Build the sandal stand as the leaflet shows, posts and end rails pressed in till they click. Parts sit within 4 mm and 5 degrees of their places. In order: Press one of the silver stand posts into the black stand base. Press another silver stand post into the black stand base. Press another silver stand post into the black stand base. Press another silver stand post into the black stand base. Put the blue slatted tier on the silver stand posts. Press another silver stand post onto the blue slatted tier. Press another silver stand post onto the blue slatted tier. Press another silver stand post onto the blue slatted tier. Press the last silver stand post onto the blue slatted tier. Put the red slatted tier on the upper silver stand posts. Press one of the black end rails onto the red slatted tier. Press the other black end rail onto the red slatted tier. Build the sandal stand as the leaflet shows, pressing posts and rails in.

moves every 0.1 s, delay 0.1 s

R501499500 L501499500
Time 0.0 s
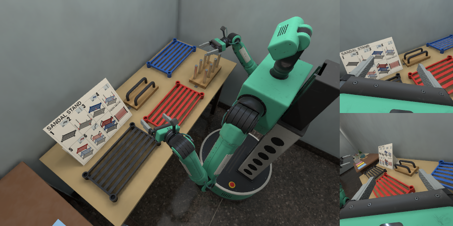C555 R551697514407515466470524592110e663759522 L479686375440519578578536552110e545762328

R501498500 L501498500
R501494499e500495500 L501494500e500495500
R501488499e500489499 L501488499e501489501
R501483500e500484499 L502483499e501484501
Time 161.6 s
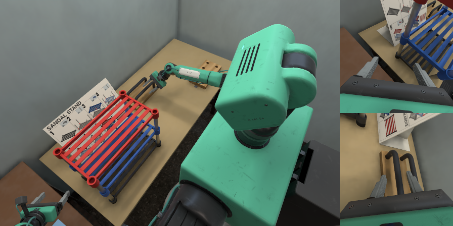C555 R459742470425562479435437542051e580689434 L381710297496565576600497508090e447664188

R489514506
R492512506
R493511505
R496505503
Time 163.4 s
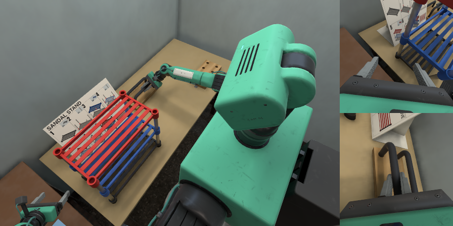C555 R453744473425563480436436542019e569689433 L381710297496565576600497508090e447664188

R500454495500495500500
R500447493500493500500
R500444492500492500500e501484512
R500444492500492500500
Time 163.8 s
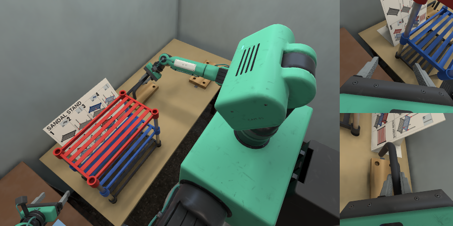C555 R452723471427563474432436537019e574683439 L381710297496565576600497508090e447664188

R499444492499492500500
R499443492499492501500
R500443491500493501500
R500444492500493500500
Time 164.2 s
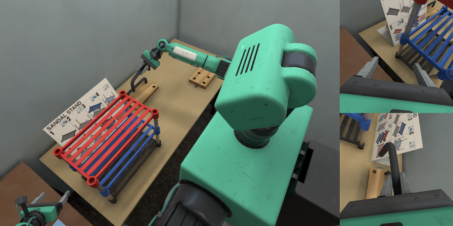C555 R451699467430562465429436529019e573675444 L381710297496565576600497508090e447664188

R500445492500492500500
R499444489500491500500
R497446483500491500500
R495450476500490500500
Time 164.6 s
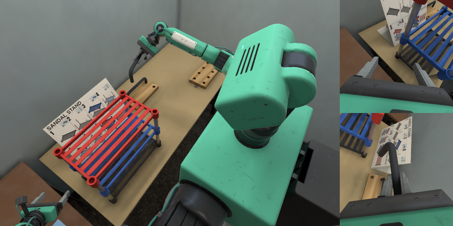C555 R451675463435563458426436521019e570666449 L381710297496565576600497508090e447664188

R492458465500488500500
R489467457500487500500
R487478450500486501500
R486489447500486500500
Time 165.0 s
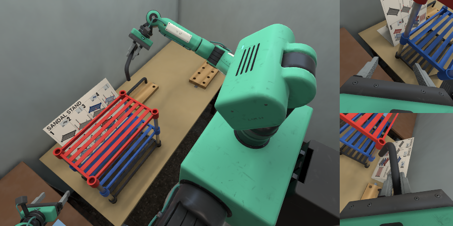C555 R446658447443563447423436507019e561660451 L381710297496565576600497508090e447664188

R485495445499487500500
R485498446499488500500
R485499446500488500500
R486499446500488500500
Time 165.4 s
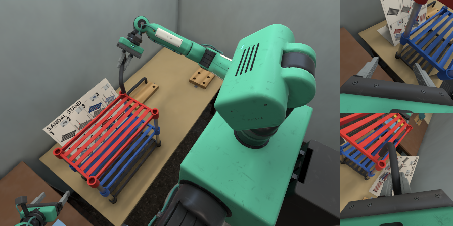C555 R439657423455563436423437492019e550661447 L381710297496565576600497508090e447664188

R486499446500487501500e466506483
R486499447500487501500
R486499446500488500500
R486499446500488500500
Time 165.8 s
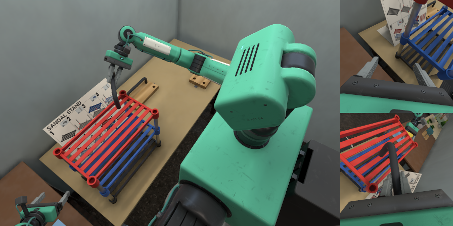C555 R432657399468563429426436477019e536663441 L381710297496565576600497508090e447664188

R486499447500488500500
R486498447500487500500
R486498448500488500500
R486499448500488500500
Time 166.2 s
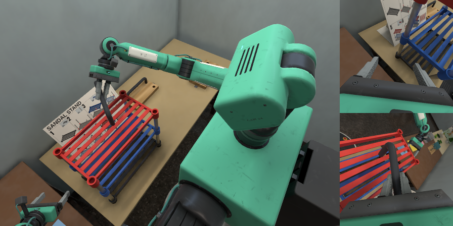C555 R425657376483563424432437463019e521661431 L381710297496565576600497508090e447664188

R487499448500488501500
R487499447499488501500
R486499448500488500500
R486499448500488500500
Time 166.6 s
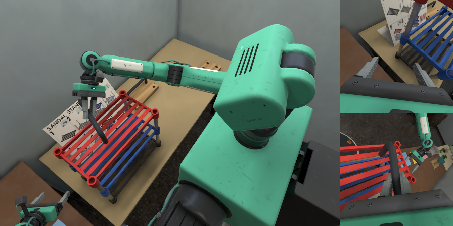C555 R419657352497563422440436452019e506659419 L381710297496565576600497508090e447664188

R486499448500488500500
R486499448500488501500
R486498448500489501500
R488499450500490500500
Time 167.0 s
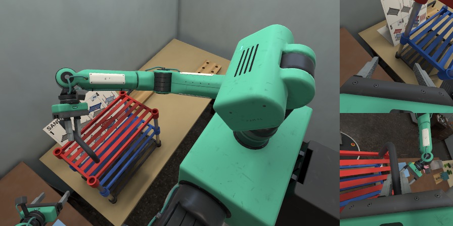C555 R412657329511563423450436441019e492652401 L381710297496565576600497508090e447663188

R491499461500493500500
R494499474500496501500e487483474
R498498488e492486488
hold
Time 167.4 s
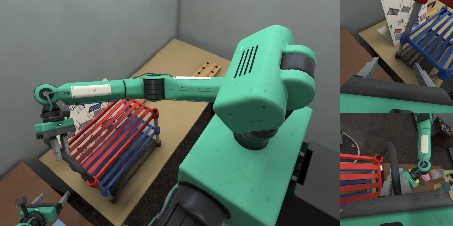C555 R407657314519563425456437436019e484644385 L381710297496565576600497508090e447663188

R502499501500500500500
hold
hold
hold
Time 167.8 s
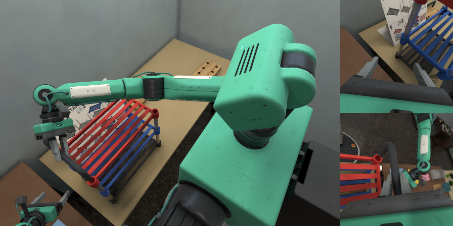C555 R407657314519563424456437436019e483643384 L381710297496565576600497508090e447663188

hold
R503498502
R503498502
hold
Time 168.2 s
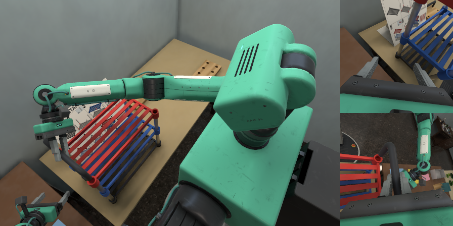C555 R407657314519563425456437436019e483643384 L381710297496565576600497508090e447663188

hold
R501506500
R500514501499500500500
R501515501
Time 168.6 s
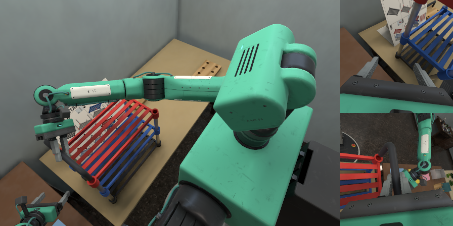C555 R407659314519563424456437436019e484643384 L381710297496565576600497508090e447663188

R501512501
R502511501
R502512500
R502513500
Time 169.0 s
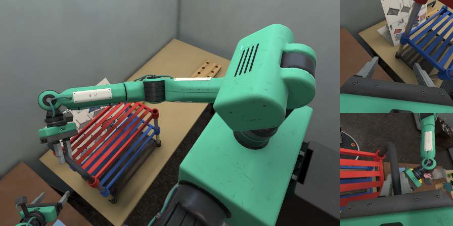C555 R407665314519562424456436437019e484647384 L381710297496565576600497508090e447663188

R502515500
R502515500
R502517501
R501518500
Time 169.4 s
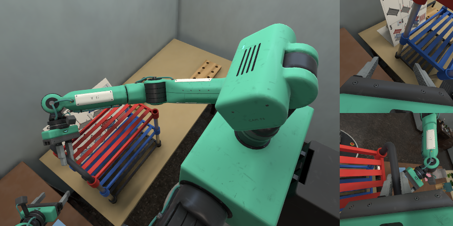C555 R407668314519561423457435438019e485649384 L382709297496565576600497508090e447663188

R502517500
R502511501
R502505501
R502499500
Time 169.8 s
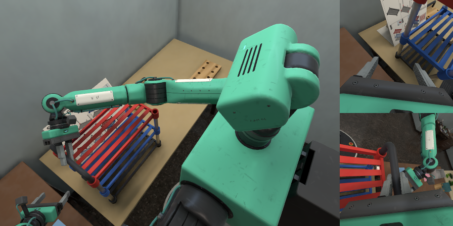C555 R407668314518560422457434438019e485649383 L381710297496565576600497508090e447664189

R503493500
R503492500
hold
hold
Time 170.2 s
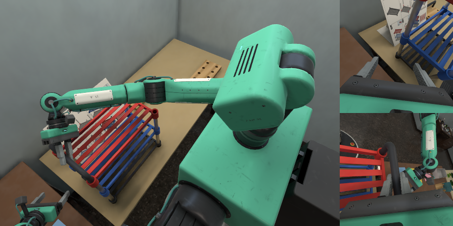C555 R407667314519562423456435437019e485648384 L381710297496565576600497508090e447664188

hold
R502501500
R502503500501500499531
R502502500
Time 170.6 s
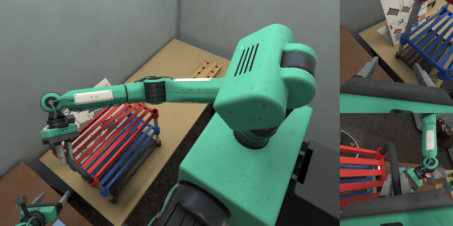C555 R407668314519562424456436437021e485648384 L381710297496565576600497508090e447663188

hold
R502500501
R502498502
R505491507
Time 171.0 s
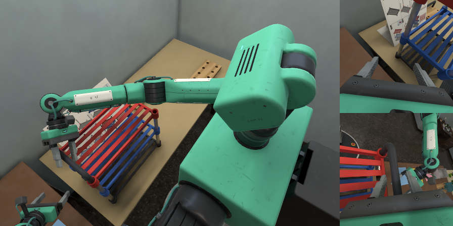C555 R407668314519562424456436437050e485648384 L381710297496565576600497508090e447663188

R508483514
R511477520499501500500
R514473524499503499500
R519471530498508497500
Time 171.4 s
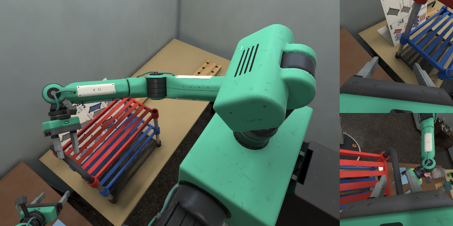C555 R410661321518562423455436438050e486647390 L381710297496565576600497508090e447663188

R523472535497514495500
R525478537497517493500
R524483535496517493500
R521490532496517493500e528518532
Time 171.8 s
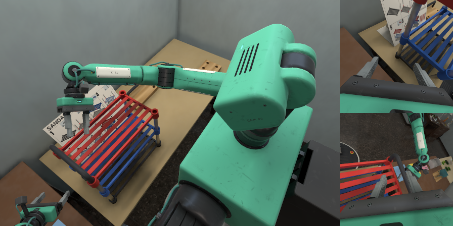C555 R419650336506558419438438452050e496651408 L381710297496565576600497508090e447663188

R519495529496517493500
R518498528496517493500
R517499529496517493500
R518499529496517493500
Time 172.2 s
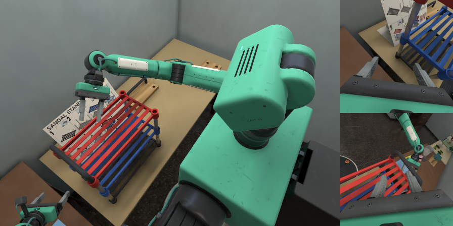C555 R426648349490553416422444474050e509659422 L381710297496565576600497508090e447664188

R518498529496517494500
R518499529497517494500
R518499529497517493500
R518499530496517493500
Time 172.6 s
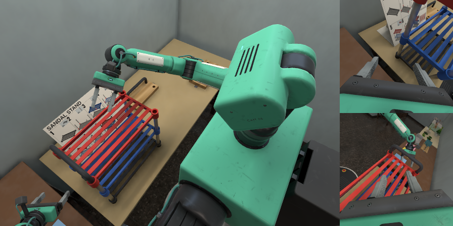C555 R434648361473551418413451498050e524663433 L381710297496565576600497508090e447664188

R518499530496517493500
R518500530497517493500
R518499530497517494500
R518500530496517494500
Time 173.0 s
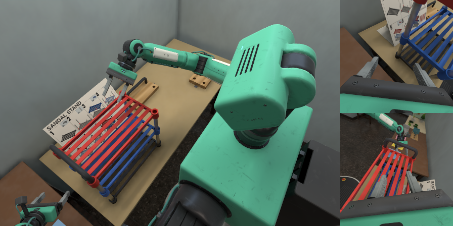C555 R441648375457551425411461525050e540664442 L381710297496565576600497508090e447664188

R518500530496517493500
R519500530497517493500
R519500531497517494500
R519499531497517494500
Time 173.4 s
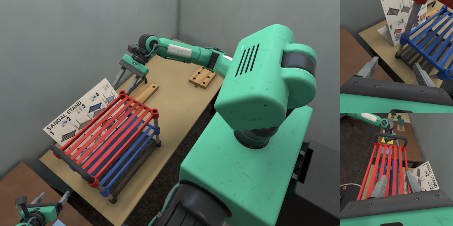C555 R448648388444552436418472549050e556662448 L381710297496565576600497508090e447664188

R518501531497517493500
R518506530496517493500
R518512529496517493500
R516523527497517494500
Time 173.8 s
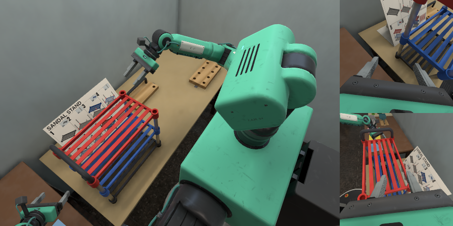C555 R456650402434555449431483570050e571659452 L381710297496565576600497508090e447664188

R515535525497517494500
R514544522497517493500
R513548521497516493500
R513549521497516494500
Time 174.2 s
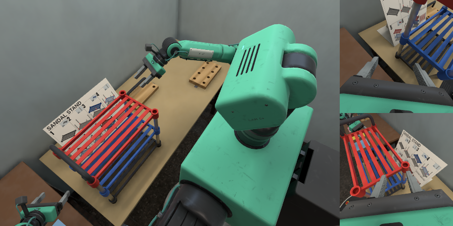C555 R462666412429560464450493586050e587659452 L381710297496565576600497508090e447664188

R513547520497516494500
R510537515498513495500
R507525510498509497500
R504513506
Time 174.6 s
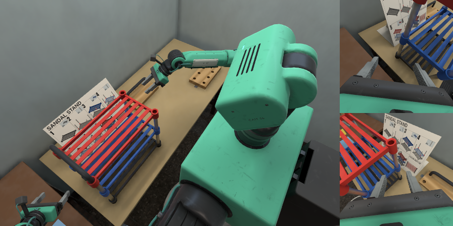C555 R466685420427565477469500595050e596662450 L381710297496565576600497508090e447664188

hold
hold
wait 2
R501499499
R500499498
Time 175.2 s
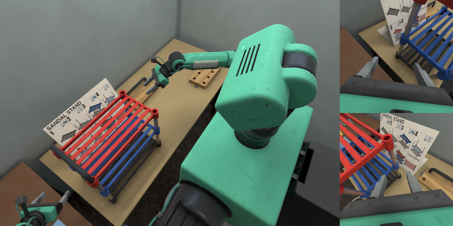C555 R467687421427565478471501596050e598662449 L381710297496565576600497508090e447664188

hold
hold
hold
R501487501499503500500
R500473502498506501500
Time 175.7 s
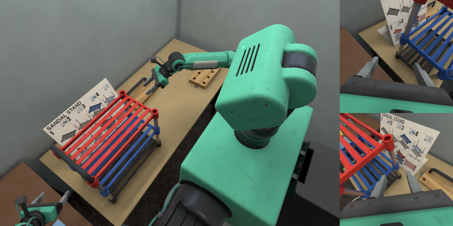C555 R466687421427565478471501596050e597662449 L381710297496565576600497508090e447664188

R500459503498509502500
R500450502497512503500
R499445503496513503500
R499445504496512503500
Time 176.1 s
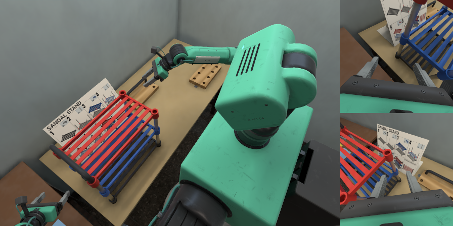C555 R466671422423562485484504599050e596659451 L381710297496565576600497508090e447664188

R499445504496512503500
R499445503496513503500e479487508
R499444504496513503500
R500444504496513503500
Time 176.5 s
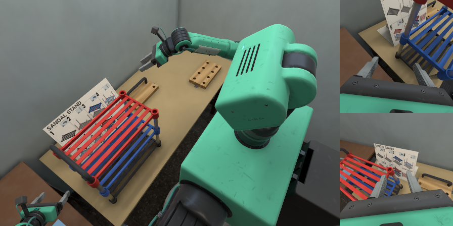C555 R465647424419558497503510599050e589654454 L381710297496565576600497508090e447664188

R499445504496513503500
R498446507496513503500
R495452514495515504500
R492461523494517504500
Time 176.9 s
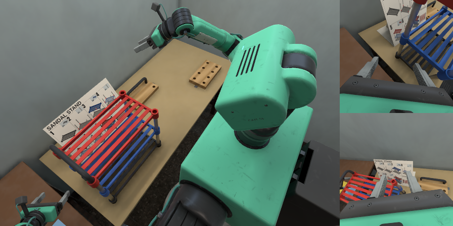C555 R464623426417555509522516596050e576647456 L381710297496565576600497508090e447664188

R488475531494517504500
R485487538495517504500
R484495541495518504500
R484498543495518504500
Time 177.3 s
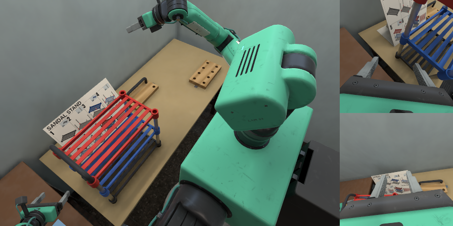C555 R458611439419552526544526586050e566643457 L381710297496565576600497508090e447664188

R483499543495518505500
R483500543495518505500
R485503541495517504500
R486509539495517504500
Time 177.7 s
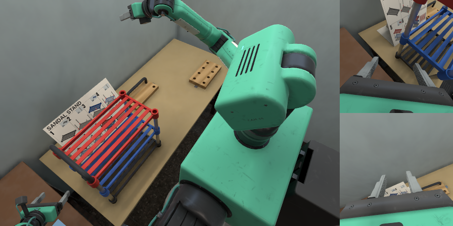C555 R450611457425550543563536568050e559643456 L381710297496565576600497508090e447664188

R489522532495518504500
R493535524495518504500
R498545514495516504500
R501552507495514504500e504525493
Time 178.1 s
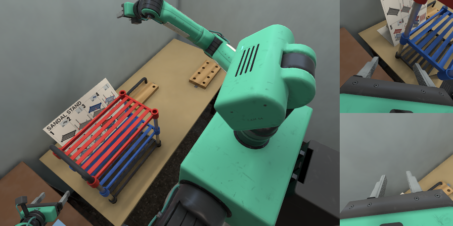C555 R445620471436551557576545546050e554647453 L381710297496565576600497508090e447664188

R503554503496513503500
R503554502496512503500
R502554502496512503500e505516495
R502554503496513502500e505508498
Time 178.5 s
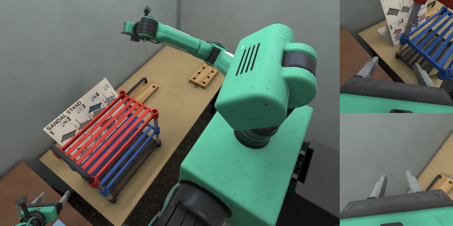C555 R445643474445552566581551527050e556659450 L381710297496565576600497508090e447664188

R503553503496513502500e504497502
R503555501496512503500e503487506
R504553502496512503500e499482507
R504554503495513503500e492487503
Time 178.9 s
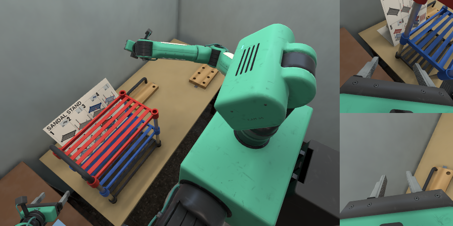C555 R446668475457554573583556508050e559658451 L381710297496565576600497508090e447664188

R503554502495513503500e486494499
R502554501495512502500e484498497
R502554501495512502500e482504494
R503554501495513503500e481510491
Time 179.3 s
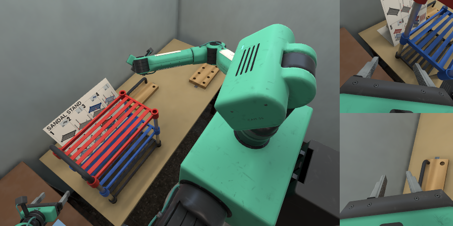C555 R446692476469557576580559489050e555654451 L381710297496565576600497508090e447664188

R504554500495513503500e480515488
R503553501496513503500e480518486
R502553501496512503500e479521484
R502551500496511503500e481522482
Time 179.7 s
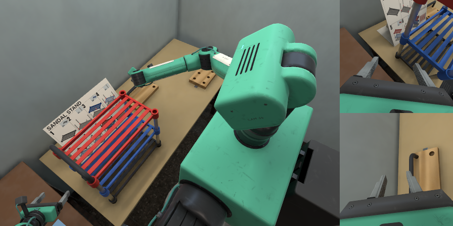C555 R447716477482561577573561469050e547660447 L381710297496565576600497508090e447664188

R502540500497509502500e484518484
R503527500498507501500e488512488
R503513500
R501503500499501501500
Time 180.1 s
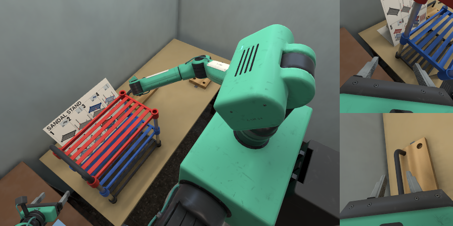C555 R448734477491564577566561457050e541667440 L381710297496565576600497508090e447664188

hold
R501498500
R501500501
R498506507
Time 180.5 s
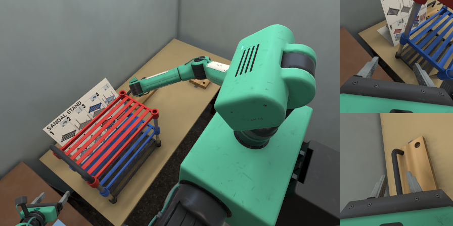C555 R448735477491564576565562456050e540668440 L381710297496565576600497508090e447664188

R495513514
R494517517
R493519517
R493517513e480501488
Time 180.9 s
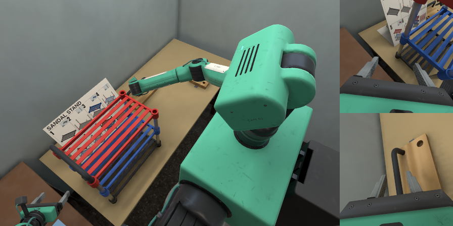C555 R446740482491564576565561456050e537670437 L381710297496565576600497508090e447664188

R493514509e479497489
R493511506499499500500e481500489
R494510504e483501489
R498506502500500500500e488500492
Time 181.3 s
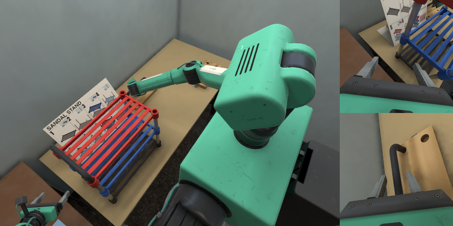C555 R442747486491565576566561456050e529670433 L381710297496565576600497508090e447663188

R500501501
hold
R501498500500500500460
R501499499500500500460
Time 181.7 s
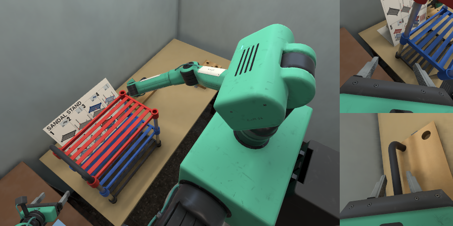C555 R441749487491564576566561456050e527669431 L381710297496565576600497508090e447663188

R501499500500500500460
R502499500500500500476
R502498500
R501490500
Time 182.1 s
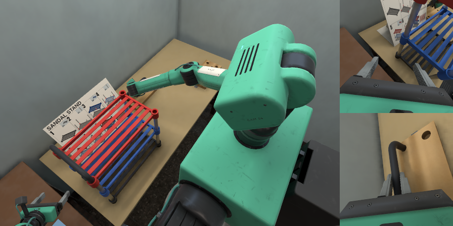C555 R441749487492565576566561456019e527669431 L381710297496565576600497508090e447664188

R501480500
R502472499500499500500
R502467497500496500500
R502459493500493500500
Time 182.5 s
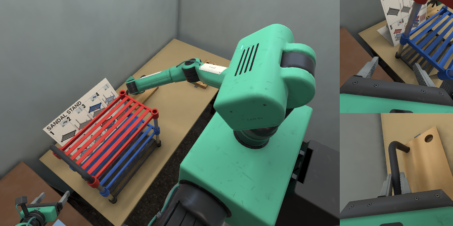C555 R441742487491565576566561456018e530666435 L381710297496565576600497508090e447663188

R502452489500489500500
R502449487500487500500
R502448487500487500500e524472521
R502448486500487500500e521472518
